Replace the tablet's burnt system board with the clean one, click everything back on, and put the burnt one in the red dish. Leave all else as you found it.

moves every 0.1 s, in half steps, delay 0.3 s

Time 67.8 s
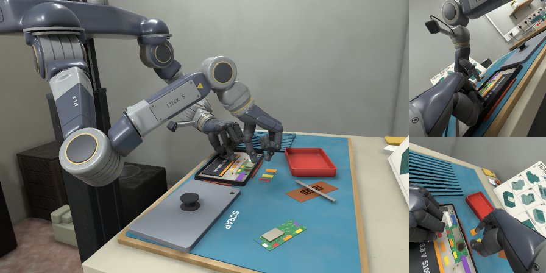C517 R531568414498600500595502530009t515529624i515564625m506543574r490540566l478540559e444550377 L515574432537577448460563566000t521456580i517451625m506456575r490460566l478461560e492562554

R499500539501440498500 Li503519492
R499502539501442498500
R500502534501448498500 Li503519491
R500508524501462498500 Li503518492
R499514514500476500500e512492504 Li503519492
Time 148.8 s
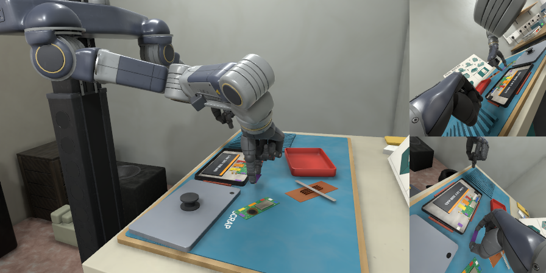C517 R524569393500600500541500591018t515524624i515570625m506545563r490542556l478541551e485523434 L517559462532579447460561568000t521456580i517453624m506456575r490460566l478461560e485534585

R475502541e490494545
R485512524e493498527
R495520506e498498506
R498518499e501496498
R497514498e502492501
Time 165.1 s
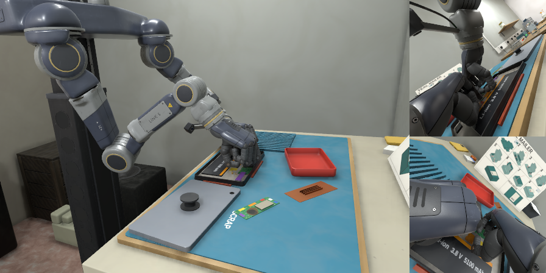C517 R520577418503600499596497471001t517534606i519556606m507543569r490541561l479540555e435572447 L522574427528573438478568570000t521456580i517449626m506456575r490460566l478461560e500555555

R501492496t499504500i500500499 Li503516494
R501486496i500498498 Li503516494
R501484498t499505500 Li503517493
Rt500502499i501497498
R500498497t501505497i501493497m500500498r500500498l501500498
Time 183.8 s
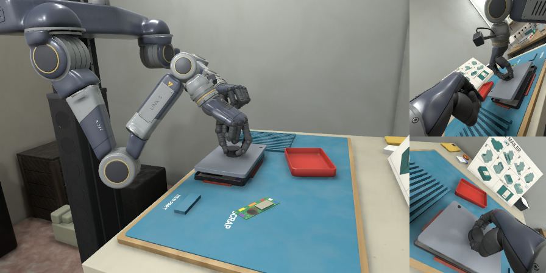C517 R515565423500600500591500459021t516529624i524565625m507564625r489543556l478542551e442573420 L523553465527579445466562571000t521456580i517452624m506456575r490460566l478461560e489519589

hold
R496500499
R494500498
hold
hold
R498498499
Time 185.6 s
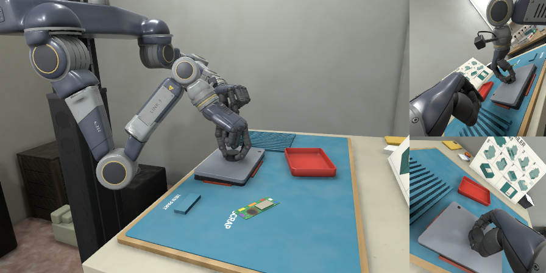C517 R514569424499600504591503459020t515529624i524565625m506564624r489543556l478542551e440573421 L523553465527579445466561571000t521456580i517452624m506456575r490460566l478461560e489519589

R496504502495498496500
R497504500497498498500
hold
hold
hold
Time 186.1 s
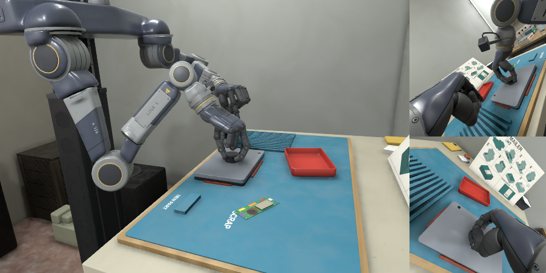C517 R514570425502600499591498459020t516529624i524565625m506564624r489543556l478542551e437575422 L523553465527579445466561571000t521456580i517452624m506456575r490460566l478461560e489519589

R497508500i498489497m499494498
R497518500
R497524500
R498530499t501516496i499491498m500493498
hold
R498530499
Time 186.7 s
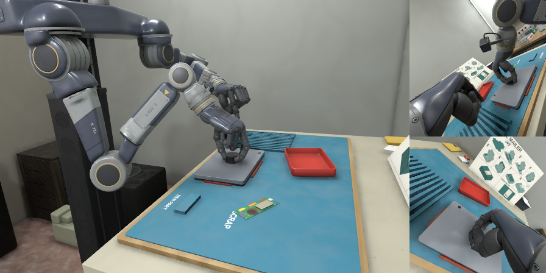C517 R514570425503600499591497459020t515530624i524565625m506564624r489543556l478542551e435575422 L523553465527579445466562571000t521456580i517452624m506456575r490460566l478461560e489519589

hold
hold
R498514499t501508498i499495499m500496499
R498500499t500500499i499500500m500499500
R498498499t500498500i500502500m500501500
Rt500498500i500504500m500503500
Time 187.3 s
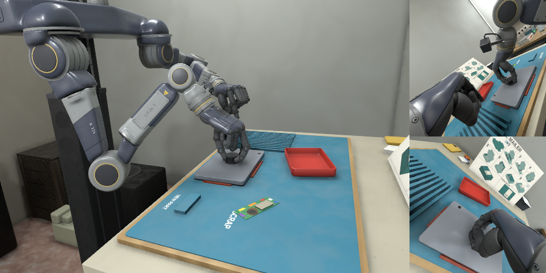C517 R514571425504600500591497459020t515530623i524565626m506564624r489543556l478542551e435575422 L522553465527579445466562571000t521456580i517452624m506456575r490460566l478461560e489519589

Rt500498500i501505500m500505500
R497496500t500492501i500510500m500510501r500499502l500499501
R498486499t500488501i500510500m500513501r501497503l501498505
R498476499t500492501i499507500m501509501r500499505l500499503
R498470499m501503500r500499503l501498504
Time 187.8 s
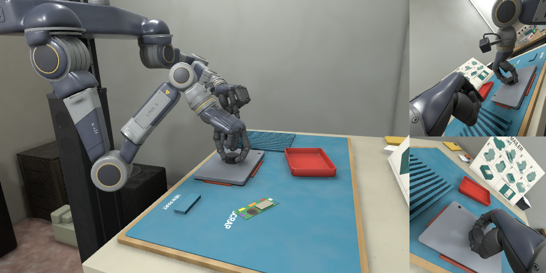C517 R514571425502600499591498459026t515527623i524568626m506567624r489543556l478542551e436575422 L523553465527579445466562571000t521456580i517452624m506456575r490460566l478461560e489519589

R498468499r500500502l501498503
R497478500r500501504l501499503
Rr500501504
Rr500500502l500500502
R497500498r500500502
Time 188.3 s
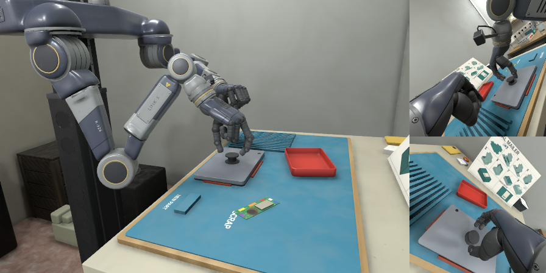C517 R514564425503600499591497459046t515516625i524578626m506578625r490541561l478539556e441573421 L523553465527579445466562571000t521456580i517452624m506456575r490460566l478461560e489519589

Rr500499501
hold
Rt500499500i500501500m500499500
Rt500493501i498508501m499490497
Rt500483501i495518501m498472478
Rt500476499i494524499m499471463r500500501
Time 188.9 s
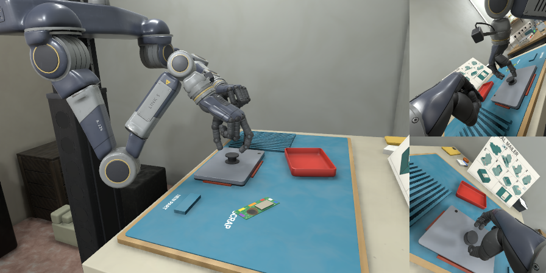C517 R514563425502600499591498459046t515516625i524578626m507578625r490541565l478539559e442573421 L523553465527579445466562571000t521456580i517452624m506456575r490460566l478461560e489519589

Rt500479497i493519496m502480459
Ri496510497m501493476
Rm500497490
Rm500499494
hold
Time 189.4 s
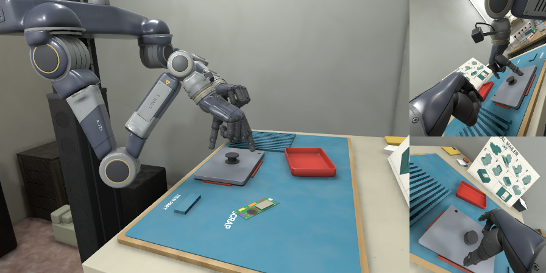C517 R514563425502600499591498459068t515491624i516604624m506545583r490541566l478539559e442573421 L523553465527579445466562571000t521456580i517452624m506456575r490460566l478461560e489519589

hold
hold
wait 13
R501494486500492500500t500512502i499487502
R506492467500482500500t501516501i500482499
R511498441500468500500t500515497i500485496
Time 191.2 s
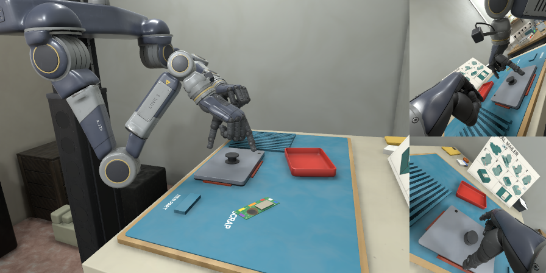C517 R514563425502600499591498459072t515488623i515606624m506543575r490541566l478539559e442573421 L523553465527579445466562571000t521456580i517452624m506456575r490460566l478461560e489519589

R512504418500452500500t500511492i500488487
R517508404501444498500t501512484i501489485
R519508398500442497500t501510486i502490488
R518508397500440497500t500508494i500500499
R519508398501440498500t499503499i500498499m500500499r500500499
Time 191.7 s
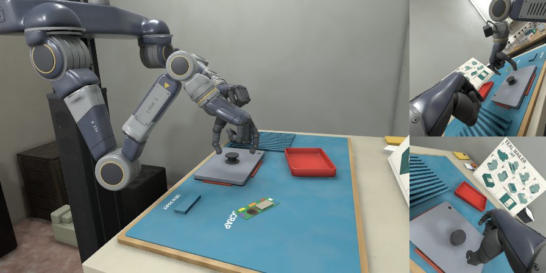C517 R517563413502600500598498483043t515506621i515585619m506543575r490541566l478539559e442572416 L523553465527579445466562571000t521456580i517452624m506456575r490460566l478461560e489519589

R519508402501440498500t500501498i500498499m501500500r500499500
R516508410500444497500t500501497
R512518432500458497500t500502498i500498499
R507528456498474499500t500502499
R502536480498486499500t501504499i501495498m499500499r500501499l501501499
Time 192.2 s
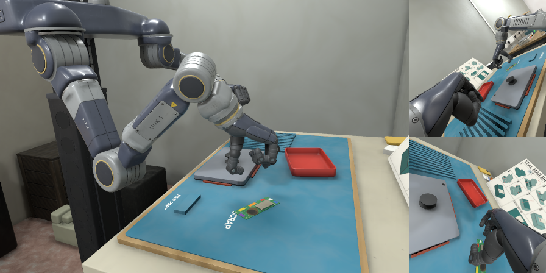C517 R523566384502600502592497539027t516517609i516576609m506543574r490540566l478539559e448564400 L523553465527579445466562571000t521456580i517452624m506456575r490460566l478461560e489519589

R499538494t501501500i500499500m499500500r500501500l501500500
R497526500t500502500i500497500m500500499
Rt500499500i500502501m500500501l500500501
hold
Rt500499500
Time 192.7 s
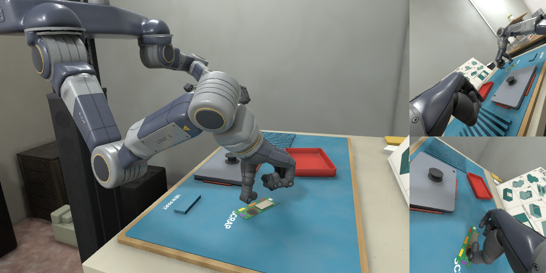C517 R525574373503600503581496559022t516521606i517571607m506543574r490540566l479539559e450559393 L523553465527579445466561571000t521456580i517452624m506456575r490460566l478461560e489519589

hold
hold
R499498502
R500498503
hold
hold
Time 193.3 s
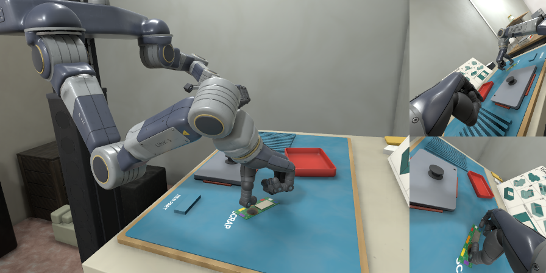C517 R525575373503600502581496559023t516520606i517573608m506543575r490541566l479539560e450560394 L523553465527579445466561571000t521456580i517452624m506456575r490460566l478461560e489519589

hold
R496510499
R494520498500502500500
R495520496
R498512499
R497508500
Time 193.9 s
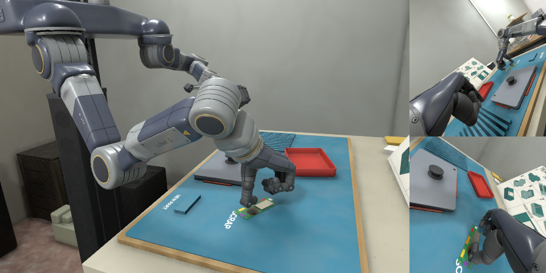C517 R525576374503600502581496559023t516520606i517573608m506543575r490541566l479539560e450560394 L523553465527579445466561571000t521456580i517452624m506456575r490460566l478461560e489519589

hold
hold
Rt501503501i500496500
Rt501504501i500495500
hold
Rt501503501i500500501
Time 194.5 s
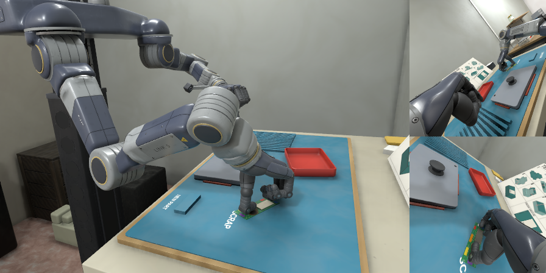C517 R524578373503600502581496558023t516521605i517573608m506543575r490541566l479539560e449561394 L523553465527579445466562571000t521456580i517452624m506456575r490460566l478461560e489519589

hold
Rt501502501i500501500
Rt501503501
hold
R499506502t500501500i501495499m500500499r500500499l500500499
Rm500500497r500500498l500500498
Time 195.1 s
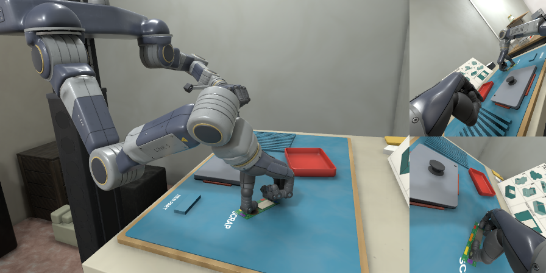C517 R524578373503600502581496558017t517525606i517570608m506543575r490541566l479539560e449561394 L523553465527579445466562571000t521456580i517452624m506456575r490460566l478461560e489519589

Rr500500497l500500498
Rt500503500i500495499m500500497r500500497l501500498
Rt500504499i500494498m500500497r500500497l501501498
R497498500t501505499m500500497l501501498
R497488500t501506499i501493498m500500497r500501498l500501498
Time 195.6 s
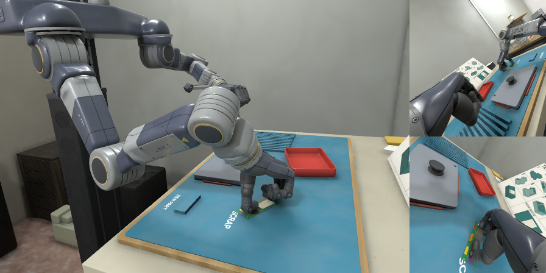C517 R525578373503600502581496558017t517525605i517570607m506543572r490541564l478539558e449561394 L523553465527579445466562571000t521456580i517452624m506456575r490460566l478461560e489519589

R498476499
R497470500t500508498i501492497m500501498r500501498l500501498
R497480500
R497492500t501510497i502491497m500501498r500501498l500500498
hold
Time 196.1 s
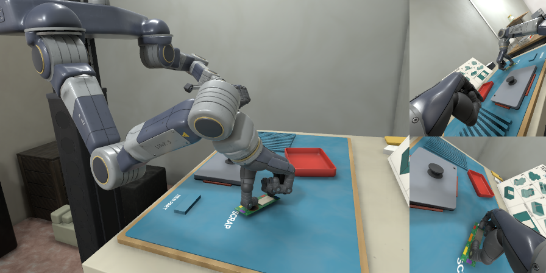C517 R525575373503600502581496558017t517525606i517569608m506543568r490541561l479540555e450560394 L523553465527579445466561571000t521456580i517452624m506456575r490460566l478461560e489519589

Rt501511496i502489496m500500498r499501498l500500499
R499496502
R504484508t501513495i502488495m500500498r500500498l500501499
R511472515500498500500
R525478533500496500500
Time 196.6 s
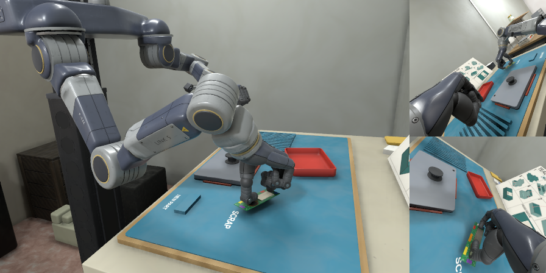C517 R525573373503600502581496558017t517525607i518569608m506545565r490543558l478541553e450560393 L523553465527579445466561571000t521456580i517452624m506456575r490460566l478461560e489519589

R540492551500496500500
R554498566500494500500
R562498574500492500500
R564500578498492499500
R564500578498494499500
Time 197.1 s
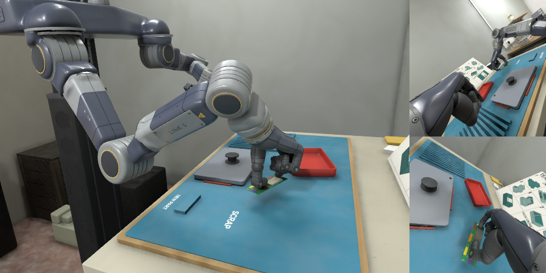C517 R532569382503600502580496560017t517525607i518569608m506545564r490542557l478542552e454557395 L523553465527579445466561571000t521456580i517452624m506456575r490460566l478461560e489519589

R563498577501494498500
R563496577501494498500
R563498577501492498500
R561500573500492500500
R547498558
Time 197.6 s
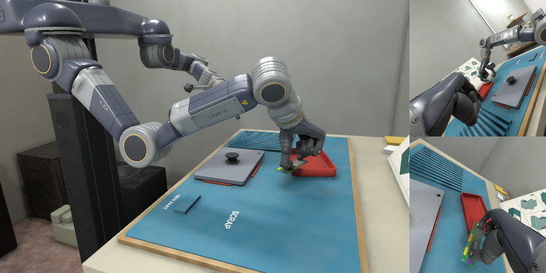C517 R551569404502600502575497566017t517525607i518569608m506545564r490542557l478542552e464552401 L523553465527579445466561571000t521456580i517452624m506456575r490460566l478461560e489519589

R532498541500498497500
R515498521
hold
R497498498501500498500
hold
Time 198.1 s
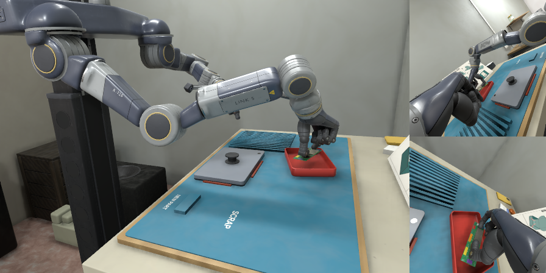C517 R564570420502600502572497570017t517525607i518569608m506545564r490542557l478542552e474543408 L523553465527579445466562571000t521456580i517452624m506456575r490460566l478461560e489519589

R497500498500498500500
R496506499500486500500
R492512501500474500500
R492518501500474500500
R494524501501480498500
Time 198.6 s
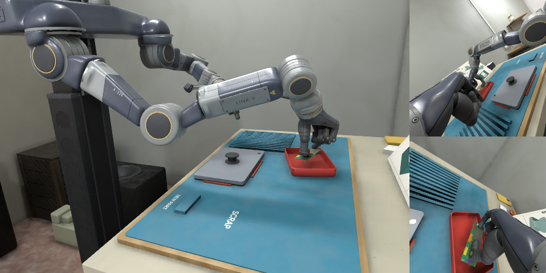C517 R564570420502600502570497571017t517525607i518569608m506545564r490542557l478542552e475542408 L523553465527579445466562571000t521456580i517452624m506456575r490460566l478461560e489519589

R496526499
R496522499500498500500
R496512499
hold
hold
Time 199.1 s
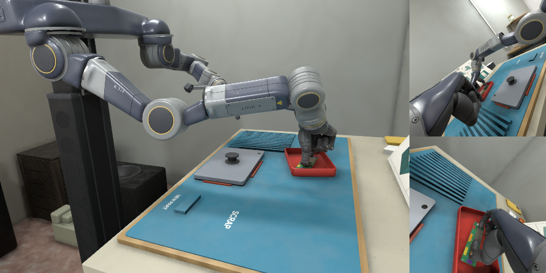C517 R564576420502600503557496582017t517525607i518569608m506545564r490542557l478542552e476539408 L523553465527579445466562571000t521456580i517452624m506456575r490460566l478461560e489519589

hold
hold
R497500498
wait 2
Rt501510497i500491497m500500499r500501499l500500499
Rt501503499i500497499r500500499l500500499
Rt500499500i500501500m500500501r500499500l500500501
Rt500498500i501502500m500500501r500500501l500500501
Rt499496500i500504500
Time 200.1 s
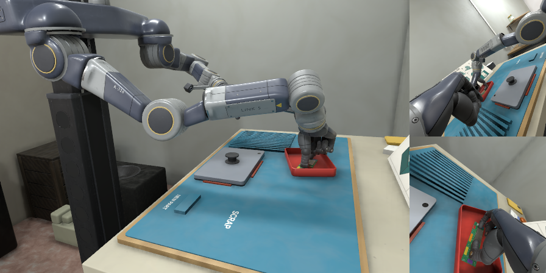C517 R563577420502600503557497582017t517525606i518569608m506545563r490543556l478542551e476540408 L523553465527579445466562571000t521456580i517452624m506456575r490460566l478461560e489519589

Rt499495501i500504500
Rt499496500i499504500
Rt500497500i500502500
R497498500
R497486500
R498472499
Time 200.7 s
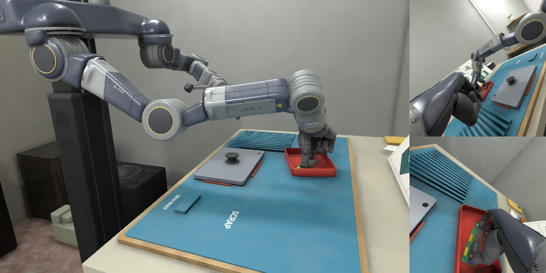C517 R563577420502600503557497582023t516521606i518574608m506545564r490543557l478542552e476540408 L523553465527579445466562571000t521456580i517452624m506456575r490460566l478461560e489519589

R497454498i499500500m500499504r500499502l501498502
R496440499i499499500m500499507r500498506l500499503
R497434500m500499507r500499504l501498505
R497432500m500500506
R494424498500502500500i499500499r500500502l500500503
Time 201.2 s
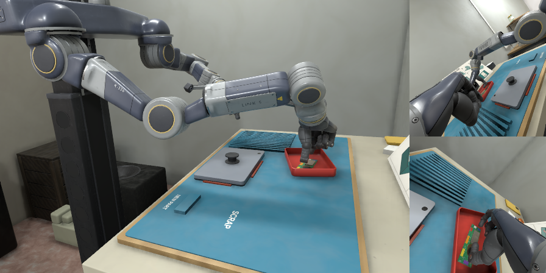C517 R563572420502600503557497582025t517519606i518575608m506544565r490542557l478541552e477538408 L523553465527579445466562571000t521456580i517452624m506456575r490460566l478461560e489519589

R486416492500506500500l500500502
R464428481500518500500m500500501
R441448472499532502500r500500502l501500501
R423464464500544503500l501500501
R413472460500550503500
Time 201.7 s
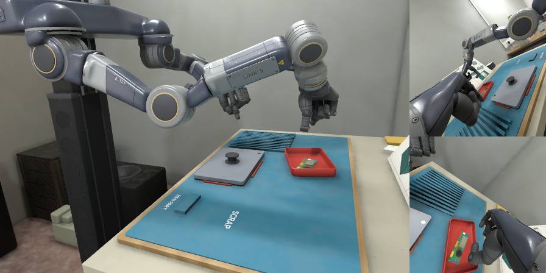C517 R562551420502600503559497581024t517519606i516574607m506543573r490541563l478540558e480532406 L523553465527579445466562571000t521456580i517452624m506456575r490460566l478461560e489519589

R412476458499552504500r500499501
R412474458499552504500
R413474460498552503500
R418476460498550503500
R433482466500540503500e480510483
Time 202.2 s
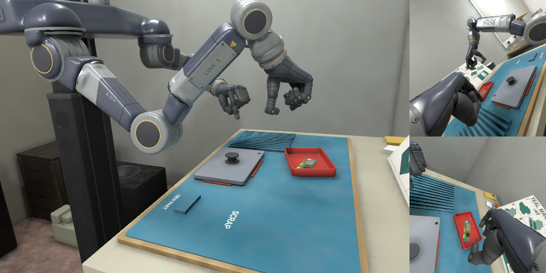C517 R542541410502600501586498550024t517519606i516574607m506543574r490541565l479539559e470546403 L523553465527579445466562571000t521456580i517452624m506456575r490460566l478461560e489519589

R453486476500528503500e481502469
R475494487e487498473
R491498496e497498488
hold
hold
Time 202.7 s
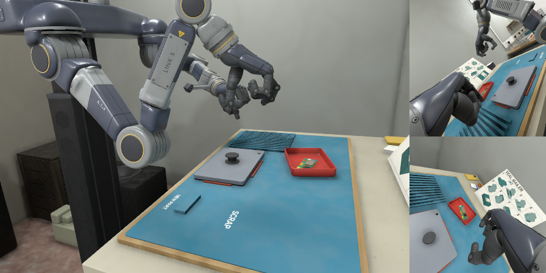C517 R523535401501600500599499512024t517519606i516574607m506543574r490540566l479539559e463551398 L523553465527579445466562571000t521456580i517452624m506456575r490460566l478461560e489519589

R497498500500502500500
hold
hold
hold
hold
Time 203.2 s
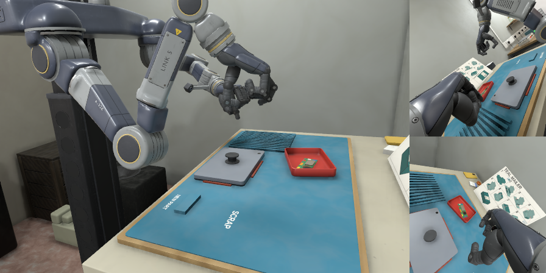C517 R522535400500600500599500510024t517519606i516574607m506543574r490540566l479539559e463551397 L523553465527579445466561571000t521456580i517452624m506456575r490460566l478461560e489519589

hold
hold
hold
hold
hold
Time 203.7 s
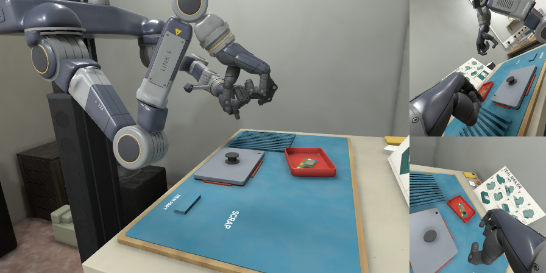C517 R522535401500600500599500510024t517519606i516574607m506543574r490540566l479539559e463551397 L523553465527579445466561571000t521456580i517452624m506456575r490460566l478461560e489519589

hold
hold
hold
hold
hold
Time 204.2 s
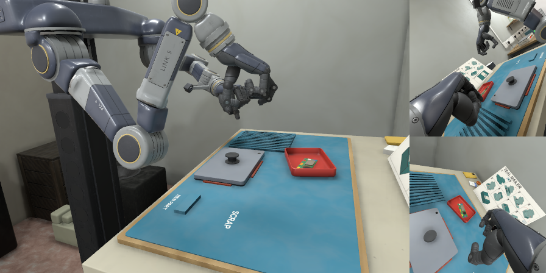C517 R522535400500600500599500510024t517519606i516574607m506543574r490540566l479539559e463551397 L523553465527579445466561571000t521456580i517452624m506456575r490460566l478461560e489519589

done
